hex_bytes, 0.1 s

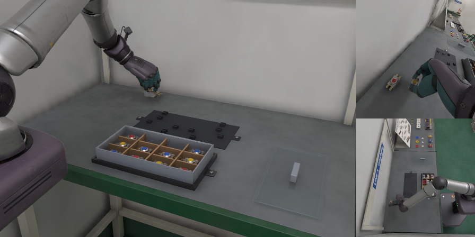R -96 442 1173, 12 94 32, 94 0 -33, 9, tips 15 30 124, 15 64 125, 7 44 63, -10 41 56, -21 41 51. Camera 501, 0 43 90, 100 0 0

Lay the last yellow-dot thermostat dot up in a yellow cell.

72187C7697EA7F781BFFF8008008008008008008007FE8118007F880E7FC7FE812
